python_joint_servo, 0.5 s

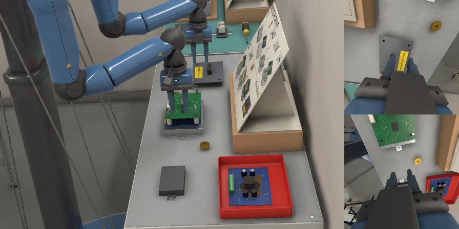R joints -30 -5 110 0 -106 -62, 359 -55 142, 0 0 -100, 100 4 0, 31. L joints 29 1 98 0 -99 -117, 397 390 108, 0 -1 -100, -100 -4 0, 34. Torso joints 816. Base. Camera 568 -1592 987, -13 86 -49, 99 10 -9
right.servo_j([-0.525, -0.083, 1.927, -0.001, -1.846, -1.087])
right.gripper.move(0.031)
left.servo_j([0.507, 0.018, 1.710, 0.004, -1.735, -2.035])
left.gripper.move(0.034)
torso.move(0.816)
base.move(0.000, 0.000, 0.000)

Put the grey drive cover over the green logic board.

right.servo_j([-0.524, -0.085, 1.929, -0.001, -1.846, -1.088])
left.servo_j([0.582, 0.156, 1.438, 0.002, -1.591, -2.111])
